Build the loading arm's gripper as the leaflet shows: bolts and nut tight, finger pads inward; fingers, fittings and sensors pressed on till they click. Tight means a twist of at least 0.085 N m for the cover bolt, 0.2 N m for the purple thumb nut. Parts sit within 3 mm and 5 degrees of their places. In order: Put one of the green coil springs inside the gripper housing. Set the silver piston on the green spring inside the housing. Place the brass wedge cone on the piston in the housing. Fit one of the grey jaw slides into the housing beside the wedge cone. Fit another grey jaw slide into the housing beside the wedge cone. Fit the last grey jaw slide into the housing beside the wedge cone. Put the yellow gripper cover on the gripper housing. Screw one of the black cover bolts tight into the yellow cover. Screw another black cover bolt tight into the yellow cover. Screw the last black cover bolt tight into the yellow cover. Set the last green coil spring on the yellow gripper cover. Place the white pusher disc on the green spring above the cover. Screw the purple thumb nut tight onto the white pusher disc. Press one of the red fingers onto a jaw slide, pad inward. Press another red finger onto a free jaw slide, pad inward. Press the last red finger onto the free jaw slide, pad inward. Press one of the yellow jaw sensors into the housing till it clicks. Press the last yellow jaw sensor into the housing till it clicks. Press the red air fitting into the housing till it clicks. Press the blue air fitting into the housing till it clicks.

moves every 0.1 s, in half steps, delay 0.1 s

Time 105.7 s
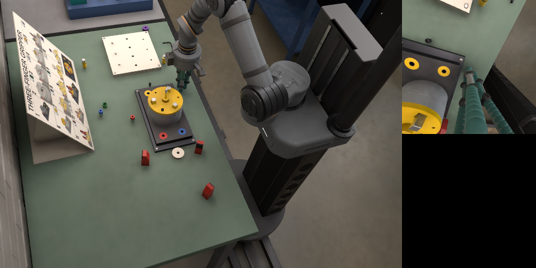C555 R516777491499600500516500599009e534654464

R500446500
R499412498499496498500
R493396493499480498500
R481400481499456498500
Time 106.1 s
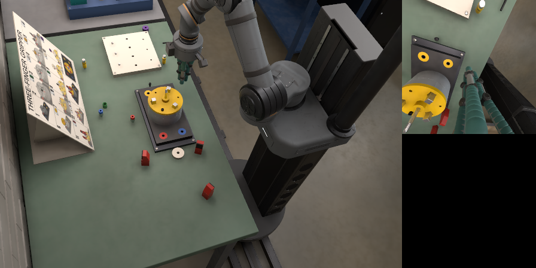C555 R515763490499600500513500599009e537647459

R472422470499430498500
R464454461499410498500
R461476458500400500500
R459484457500398500500
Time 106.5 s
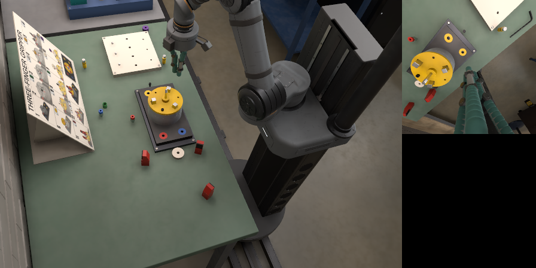C555 R509748484500600500459500591009e540638449

R459484457500398500500
R459486457500398500500e491502473
R461486456498398501500
R461486456498400501500
